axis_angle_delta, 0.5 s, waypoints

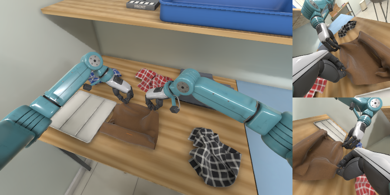R 516 32 846, 0 0 -100, 38 93 0, 0, tips 14 43 122, 21 54 125, 4 55 124. L 540 175 845, 0 1 -100, -6 100 1, 0, tips 15 -44 122, 21 -55 125, 4 -51 123. Base. Head 9 49. Camera 159 12 1324, 65 10 -75, 15 -99 0

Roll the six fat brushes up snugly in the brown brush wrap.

right position: -2.7 0.5 3.1; rotation: -0.19 0.98 0.04 0.5; gripper: 0.1; thumb: 0.3 1.4 -0.6; index: -0.1 -1.2 -0.5; middle: 0.0 -0.3 -0.1
left position: -2.7 0.5 3.1; rotation: -0.28 0.94 -0.19 0.2; gripper: 0.0; thumb: 0.2 -1.4 -0.6; index: -0.1 1.2 -0.5; middle: 0.0 0.1 -0.1
base: 0.0 0.0 0.0
